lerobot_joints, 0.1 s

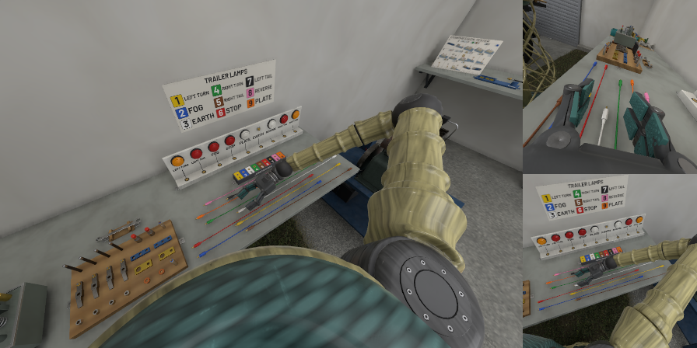R joints 100 60 40 115 1 -40 52, 532 -158 76, -16 93 -34, 98 17 1, 62. Torso joints 701. Base. Head -26 49. Camera 120 -36 746, 59 -29 -76, -44 -90 0
{"j1.pos": 99.8, "j2.pos": 60.4, "j3.pos": 39.7, "j4.pos": 115.3, "j5.pos": 0.6, "j6.pos": -40.4, "j7.pos": 51.7, "grip.pos": 55, "t1.pos": 701.2, "forward.pos": 0.0, "left.pos": 0.0, "turn_left.pos": 0.0, "pan.pos": -26.1, "tilt.pos": 49.0}

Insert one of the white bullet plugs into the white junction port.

{"j1.pos": 99.1, "j2.pos": 60.3, "j3.pos": 39.9, "j4.pos": 115.5, "j5.pos": 1.5, "j6.pos": -39.1, "j7.pos": 51.8, "grip.pos": 55, "t1.pos": 701.2, "forward.pos": -0.1, "left.pos": 0.0, "turn_left.pos": 0.0, "pan.pos": -25.9, "tilt.pos": 49.0}
